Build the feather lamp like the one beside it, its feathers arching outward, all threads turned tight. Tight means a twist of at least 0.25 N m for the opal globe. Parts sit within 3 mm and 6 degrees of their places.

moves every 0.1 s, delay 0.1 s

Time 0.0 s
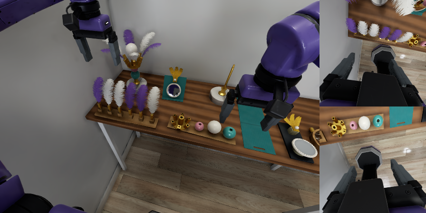C547 R555575309500600500597500476094e609524245 L453559360500600500597500476094e406526293

hold
R500498500 L500498500
R500494500e500494500 L500494500e500494500
R500488500e500488500 L500488500e500488500
R500481500e500480500 L500481500e499481500
R500475499e500476500 L500475499e500476500
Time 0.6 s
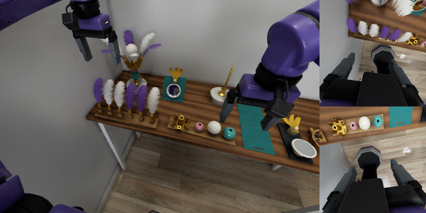C547 R555575309500600500597500476094e609523245 L453559360500600500597500476094e407525293

R500469499e499473499 L500469499e502472499
R500469500e499473499 L500469500e502472499
R500472500e499474500 L500472500e502473500
R500474500e500474500 L500474500e501474500
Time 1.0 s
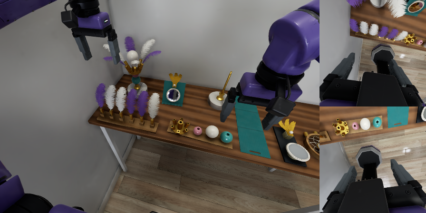C547 R555574309500600500597500476094e609522245 L453557360500600500597500476094e407525293

R500475500e500474500 L500475500e500474500
R500474500e500474500 L500474500e500474500
R500473500e500474500 L500474500e500474500
R500475500e500475500 L500475500e500475500
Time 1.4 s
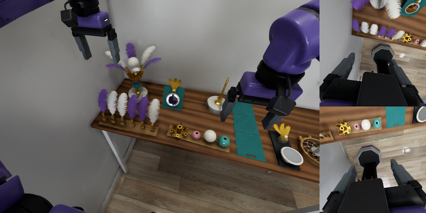C547 R555574309500600500597500476094e609522245 L453557360500600500597500476094e407525293

R500475500e500475500 L500475500e500475500
R500475500e500475500 L500475500e500475500
R500475500e500475500 L500474500e500475500
R500475500e500475500 L500475500e500475500
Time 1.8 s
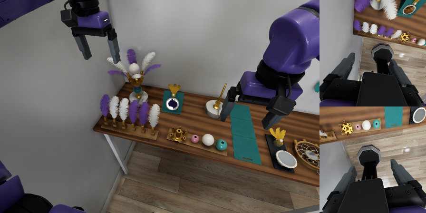C547 R555573309500600500597500476094e609522245 L453557360500600500597500476094e407524293

R500477499e501476500 L500476499e499476500
R500475500e500475500 L500476500e499475500
R500475500e500475500 L500476500e499475500
R500475500e500474500 L500475500e500475500
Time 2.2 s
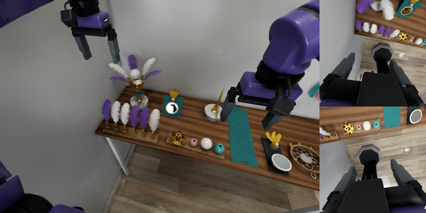C547 R555574309500600500597500476094e609522245 L453557360500600500597500476094e407525293

R500478500e501476500 L500478500e499476500
R500483500e502478501 L500482500e497479501
R500489500 L500489500
hold
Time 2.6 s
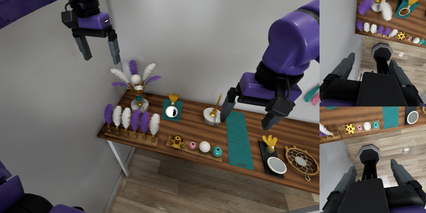C547 R555575309500600500597500476094e609523245 L453559360500600500597500476094e406526293

L500499500
hold
hold
hold
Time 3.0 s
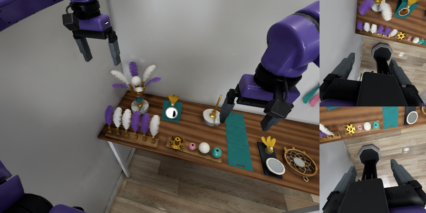C547 R555575309500600500597500476094e609524245 L453559360500600500597500476094e406526293

B500500498
B500500491
B500500481
B500500470
R502500499 L503499500 B500500461
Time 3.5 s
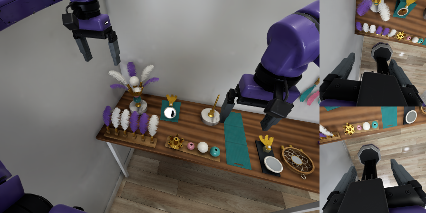C547 R555575309500600500597500476094e610524244 L453559360500600500597500476094e408526294

B500500452
R502500499 B500500443
B500500436
L501500500 B500500430
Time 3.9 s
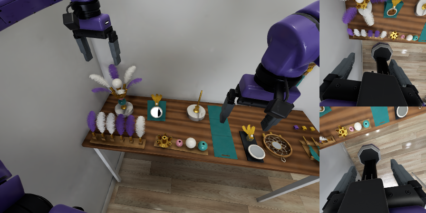C547 R556575309500600500597500476094e610524242 L453559360500600500597500476094e409526296

R501500499 B500500425
B500500421
B500500418
L501499499 B500500416
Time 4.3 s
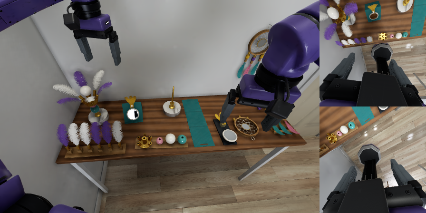C547 R556575309500600500597500476094e610524241 L453559360500600500597500476094e409526296

B500500416
B500500417
B500500419
B500500422
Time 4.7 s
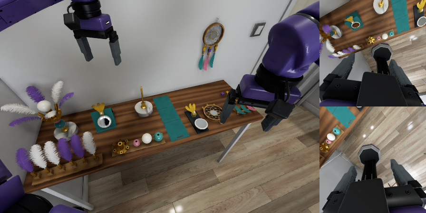C547 R556575309500600500597500476094e610524241 L453559360500600500597500476094e409526296

B500500427
B500500433
B500500441
B500500449
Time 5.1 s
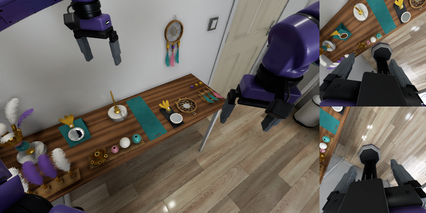C547 R556575309500600500597500476094e610524242 L453559360500600500597500476094e408526295

L498500499 B500500457
B500500465
B500500476
R498499500 B500500486
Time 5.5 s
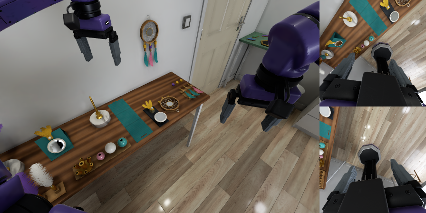C547 R556575309500600500597500476094e610524244 L453559360500600500597500476094e407526294

R498499501 L498500500 B501500495
B508500499
R499500501 B518500501
B529500500
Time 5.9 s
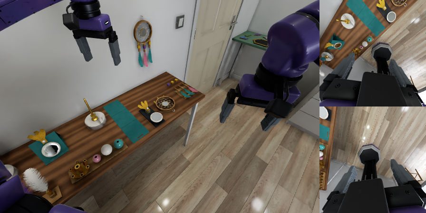C546 R556575310500600501597500476094e610524248 L453559360500600500597500476094e407526296

B538500500
B547500499
B555500499
B561500499
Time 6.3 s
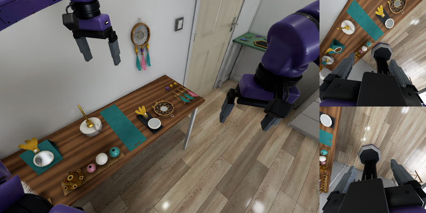C546 R555575309500600500597500476094e610524248 L453559360500600500597500476094e407526297

B566500499
B569500498
B571500498
B571500498
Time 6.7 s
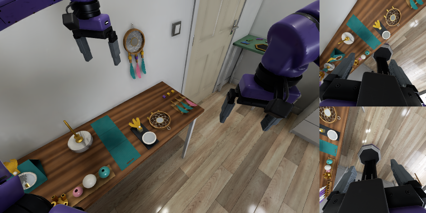C546 R555575309500600500597500476094e610524249 L453559360500600500597500476094e408526297

B569500499
B565500499
B560500499
B553500498
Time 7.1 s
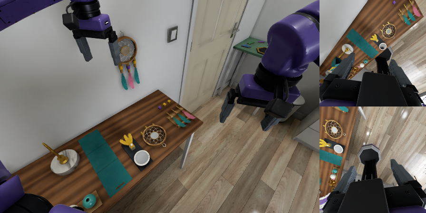C547 R555575309500600500597500476094e610524247 L453559360500600500597500476094e407526296

B545500499
B536500499
B527500499
B516500499
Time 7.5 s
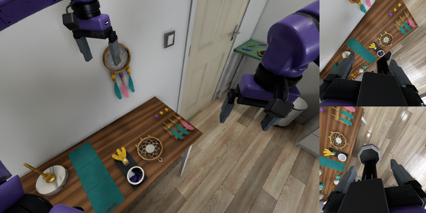C547 R555575309500600500597500476094e609524245 L453559359500600500597500476094e407526293

B506500501
B500500506
B499500514
B500500523
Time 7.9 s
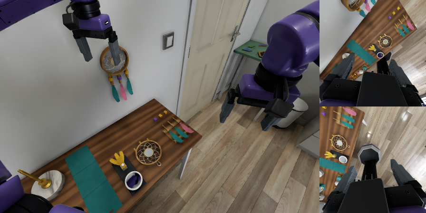C547 R555575309500600500597500476094e609524246 L453559360500600500597500476094e406526293

L498501501 B500500532
R499501503 B500500540
B500500547
R498499499 B500500554
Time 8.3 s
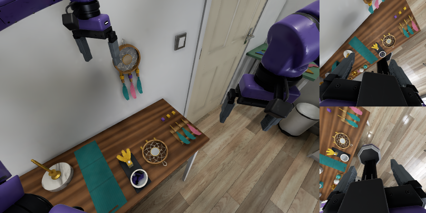C547 R555575309500600500597500476094e609524247 L453559359500600500597500476094e405526291

B500500561
L499499499 B500500567
L499500500 B500500571
R499501501 B500500576
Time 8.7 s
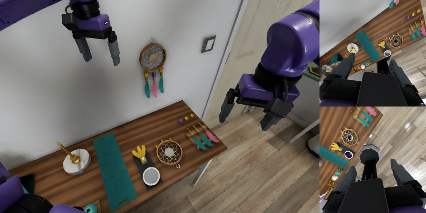C547 R555575309500600500597500476094e608524248 L452559360500600500597500476094e404526291

B500500580
B500500583
R499499499 B500500585
L499499499 B500500586
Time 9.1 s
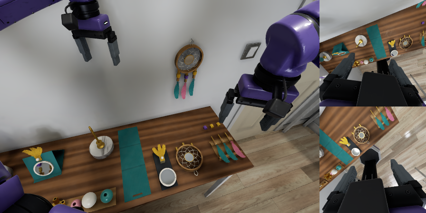C547 R555575309500600500597500476094e608524249 L452559359500600500597500476094e404526290

B500500587
B500500586
B500500585
B500500582
